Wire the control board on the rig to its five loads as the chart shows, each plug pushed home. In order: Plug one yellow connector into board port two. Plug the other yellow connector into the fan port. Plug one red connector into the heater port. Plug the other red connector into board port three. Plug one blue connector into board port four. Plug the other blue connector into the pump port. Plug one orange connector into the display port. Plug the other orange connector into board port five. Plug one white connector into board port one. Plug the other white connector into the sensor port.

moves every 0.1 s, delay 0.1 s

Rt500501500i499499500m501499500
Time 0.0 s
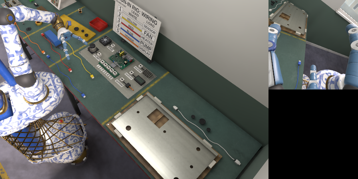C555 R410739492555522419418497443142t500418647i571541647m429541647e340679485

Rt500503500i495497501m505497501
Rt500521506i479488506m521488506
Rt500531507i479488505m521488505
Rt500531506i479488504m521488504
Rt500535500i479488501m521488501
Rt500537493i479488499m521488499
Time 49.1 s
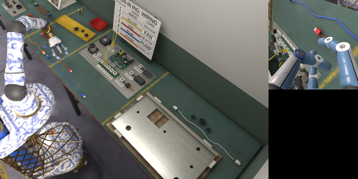C555 R373800527544570444460571558031t500528603i518510647m481510647e339707497

R507518490499500501500
R504509495
hold
hold
hold
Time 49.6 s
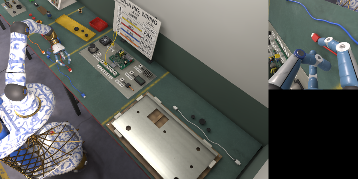C555 R377808523543569442458572555031t500528603i518510647m481510647e341710499

R505508492500499501500
R510517485
R510517485501499501500
R506513491
R503508495
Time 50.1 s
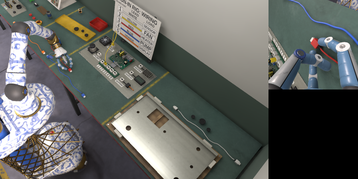C555 R380814518543570443457571555031t500528603i518510647m481510647e343711499

R502505497
hold
R501500500
hold
hold
Ri492496500m509496500
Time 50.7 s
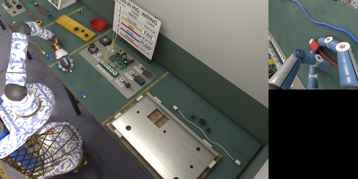C555 R381816517543570443456571555031t500528603i518510647m481510647e343711499

Ri489494499m511495500
Ri488494498m511494499
Ri486494496m513494497
Ri484495494m516495494
hold
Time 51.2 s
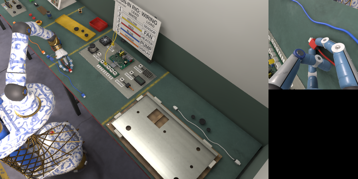C555 R381816517543570443456571555024t500528603i515505649m484505649e343711499

Ri485498495
Rm516498494
Ri485498494
hold
hold
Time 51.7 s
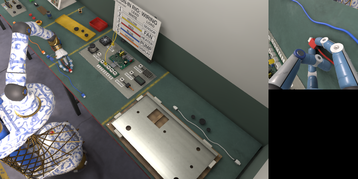C555 R381816517543570443456571555024t500528603i515504649m485505649e343711499

Ri485496492m515495492
Ri485495492m516495492
hold
Ri485498494m516498493
Ri485499494
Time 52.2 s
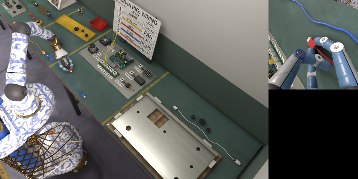C555 R381816517543570443456571555023t500528603i515502648m485502648e343711499

hold
hold
hold
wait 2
Ri483497492m516497492
Ri483497491m517496491
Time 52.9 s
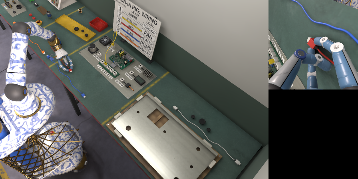C555 R381816517543570443456571555023t500528603i515502648m485502648e343711499

hold
Rm517497492
Rm517499493
hold
Rt500500499
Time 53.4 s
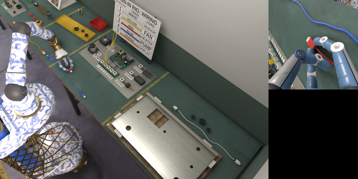C555 R381816517543570443456571555023t500528603i515501647m485501647e343711499

hold
hold
R500490500
R499479499
R495464496502503500500
R490453493504506501500
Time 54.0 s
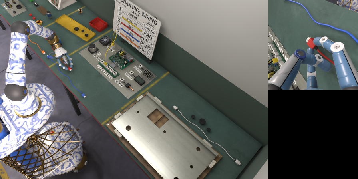C555 R380810517543570443457571555023t500528602i514501647m485501648e343708497

R485448489506508502500
R481449486506510502500
R476452483506510502500
R474456480506510502500
R480461473506510502500
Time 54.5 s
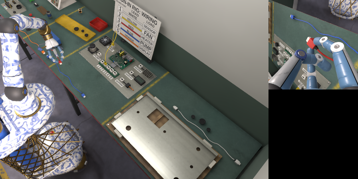C555 R370785510533578447464562569023t500528602i514501647m485501648e341689480

R492467467505510502500
R514480465505510502500
R535492467506510501500
R546500469506510501500
R548504471506509501500
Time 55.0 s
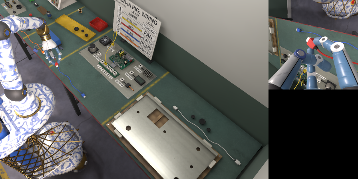C555 R376774494522585452475552582023t500528602i514501647m485501648e342677459

R548505472506509500500
R549505472506509500500
R550505472506508500500
R549505473506508499500
R548504473506508498500
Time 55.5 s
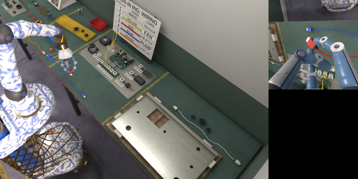C555 R401777479513590459488543590023t500528602i514501647m485501648e349676452

R549504472507508498500e513502500
R549504470507507498500
R547503470507507498500
R547502469507507498500
R546501468507507498500
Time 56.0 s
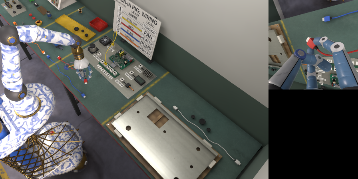C555 R426779464509594468503531595023t500528602i514501647m485501648e358677452

R545500467507508497500
R545499466508508496500
R545499465508507496500
R545500466508507497500
R544500466508507496500
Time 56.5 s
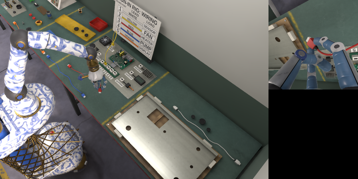C555 R450779447509598480517518597023t500528602i515501647m485501648e370681449

R545500466508507496500
R545499466508507496500
R546499471509507495500
R547496485510507494500
R547493503510507494500
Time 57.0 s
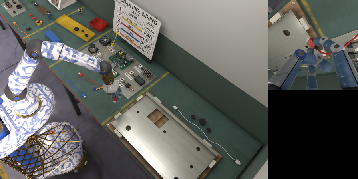C555 R474779431514599494530502595023t500528602i515501647m485501648e387689442

R538491526510506494500
R527490543510506494500
R518489553511506494500
R515489555511507494500
R514489554512507494500
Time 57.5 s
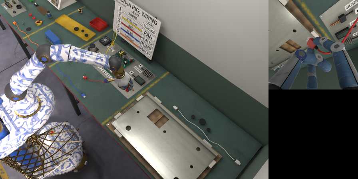C555 R489775445522597507540484590023t500528602i515501647m485501648e396696442

R513490554512506494500
R514491554512506494500e500505515
R514493554512506493500
R513499554512506493500
R513505553513507494500
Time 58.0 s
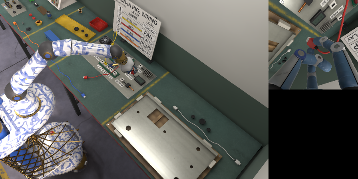C555 R498769476535590525548460578023t500528602i515500647m485501648e396699449

R513513553513507494500
R513519551513506493500
R512526548513506493500
R511531546513506494500
R510536543512506494500
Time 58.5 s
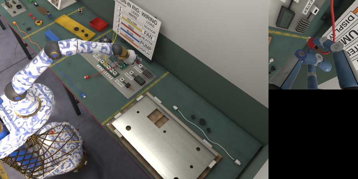C555 R505779503547579539551440561023t500528602i515500647m485502648e399706456

R509540538512505494500
R506545530510504495500
R505546521507503497500
R502536514
R501523507
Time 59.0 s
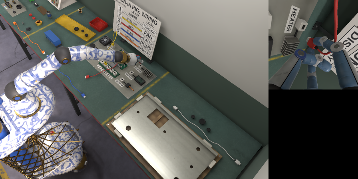C555 R509800519556569546551428546023t500528602i515500647m485502648e407719459

R500510503
hold
hold
hold
R500505502503502500500
R500509503504504501500
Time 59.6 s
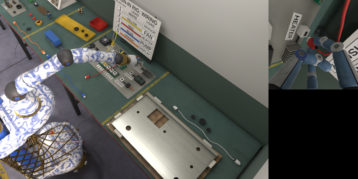C555 R509804520556568547550427546023t500528602i515500647m485502648e409723459

R500510502503504501500
R500508501
R501506500
R501504500
R500503500
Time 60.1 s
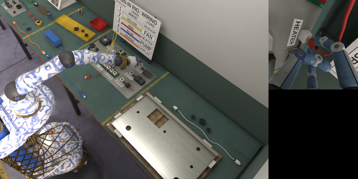C555 R509808521557567547553426541023t500528602i515500647m485502648e410726459

hold
hold
hold
R499504502497499497500
R498505502493500495500
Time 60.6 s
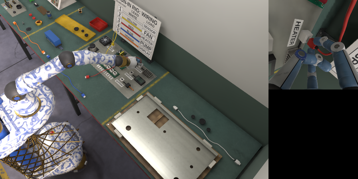C555 R509808521558567547553425541023t500528602i515501647m485502648e410726459

R500505502493500501500
R503503502495500508500
R504502501500500511500e496516517
R503503499505501509500e504512500
R501506497509501503500
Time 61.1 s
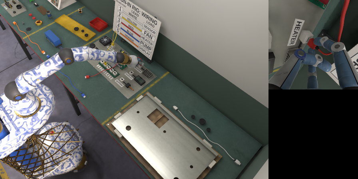C555 R510809521553573543557432545023t500528602i515501647m486503648e407729467

R499507496511500498500
R497508497509500493500
R496509499506500490500
R496505501500500490500
R498504502495500493500
